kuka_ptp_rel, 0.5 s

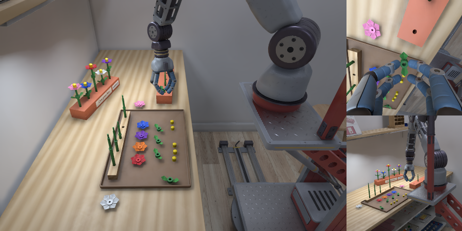R joints 33 42 116 12 30 115, 606 -224 115, -6 16 -99, -93 -36 -1, 15, tips 18 -15 146, 18 16 146, -18 14 146, -18 -15 146. Torso joints 531. Base. Camera 579 683 658, -1 -80 -60, -100 1 1

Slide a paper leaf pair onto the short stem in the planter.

PTP_REL {A1 9.70, A2 -2.75, A3 -6.54, A4 -0.68, A5 8.37, A6 10.18}
GRIP(11.8)
